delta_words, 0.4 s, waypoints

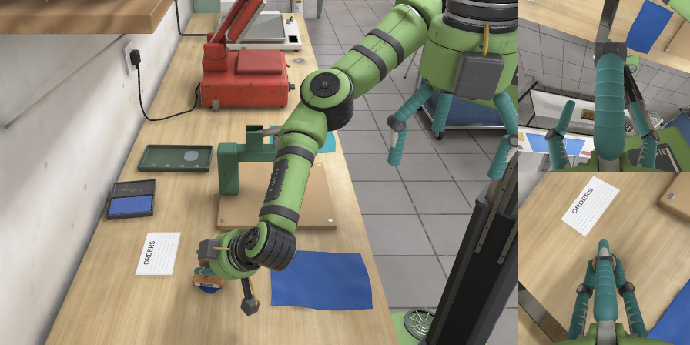R -105 635 592, -54 68 50, 48 -24 84, 29. L 202 264 403, 0 100 0, -71 0 71, 102. Camera 694, 0 58 82, 100 0 0

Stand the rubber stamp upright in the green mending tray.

R left 17 up 32 away 23 tipaway 0 close 10 L right 0
